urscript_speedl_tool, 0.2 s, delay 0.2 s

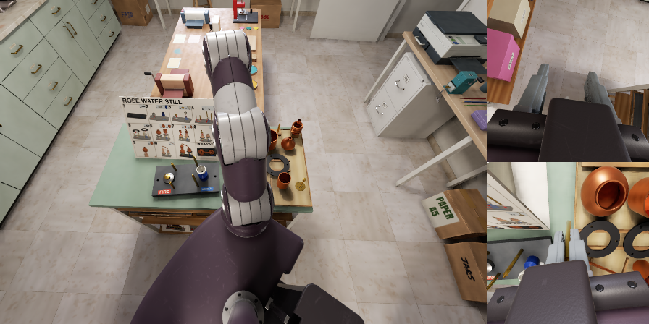R -65 677 571, -1 99 12, 99 -1 17, 9. L -563 629 -157, -70 71 0, -1 -1 100, 52. Base. Head -55 60. Camera 874, 0 86 50, 100 0 0

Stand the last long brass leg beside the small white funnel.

speedl(in_tool([-0.188, -0.138, 0.073, 0.04, -0.01, -0.39]), a=5) # right
rq_move(255) # right
speedl(in_tool([0.000, 0.000, 0.000, 0.00, 0.00, 0.00]), a=5) # left
rq_move(115) # left
set_base([0.000, 0.000, 0.00])
set_head([0.00, 0.00])
